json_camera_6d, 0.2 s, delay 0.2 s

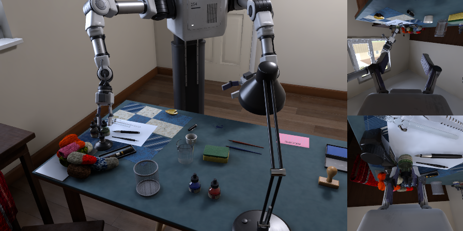R -310 33 1337, 0 100 -5, 100 0 -7, 34. L 248 -109 1356, -91 39 -12, 31 46 -83, 80. Camera 734, -4 -87 -50
{"right": {"position": [-0.310, 0.033, 1.337], "rotation": [0.075, 0.047, 0.996, 0.997, 0.000, -0.075], "gripper": 0.034}, "left": {"position": [0.248, -0.109, 1.356], "rotation": [0.273, 0.795, 0.542, 0.307, 0.462, -0.832], "gripper": 0.080}}

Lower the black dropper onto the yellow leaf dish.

{"right": {"position": [-0.309, 0.033, 1.336], "rotation": [0.080, 0.053, 0.995, 0.997, -0.001, -0.080], "gripper": 0.000}, "left": {"position": [0.248, -0.109, 1.356], "rotation": [0.273, 0.795, 0.542, 0.307, 0.462, -0.832], "gripper": 0.080}}
